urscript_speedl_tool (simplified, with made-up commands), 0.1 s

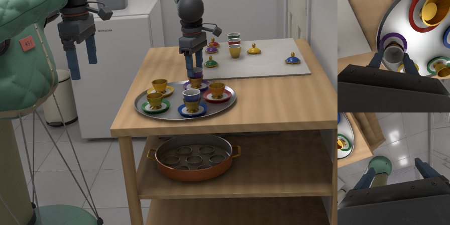R -243 352 1138, 0 100 0, -20 0 -98, 110. L 40 525 1542, 0 100 0, -51 0 -86, 53. Base. Camera 594, -4 40 92, 100 9 0

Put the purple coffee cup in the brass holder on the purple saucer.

right: speedl(in_tool([0.000, 0.000, 0.000, 0.00, 0.00, 0.00]), a=5)
right: rq_move(0)
left: speedl(in_tool([0.000, 0.000, 0.000, 0.00, 0.00, 0.00]), a=5)
left: rq_move(93)
set_base([0.000, 0.000, 0.00])
